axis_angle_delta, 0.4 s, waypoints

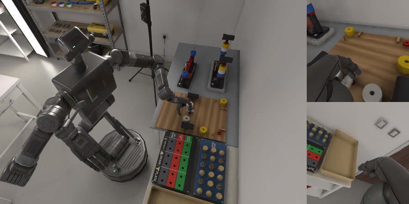R 381 -307 449, 0 0 -100, 100 0 0, 96, tips 15 -12 123, 21 106 124, 4 106 125, -13 107 122, -28 104 102. L 504 288 86, 38 -20 -91, -47 -88 0, 64, tips 15 -7 125, 24 -86 125, 6 -86 125, -10 -40 66, -21 -39 60. Base. Camera 743 -402 1126, -36 50 -79, 84 54 -5

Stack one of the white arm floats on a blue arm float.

left position: 2.1 -1.0 -5.4; rotation: -0.83 0.55 0.06 0.5; gripper: 6.4; thumb: 0.0 0.0 0.0; middle: 0.0 0.1 0.0; ring: 0.0 0.0 -0.1; little: 0.1 0.0 -0.1
base: 0.0 0.0 0.0
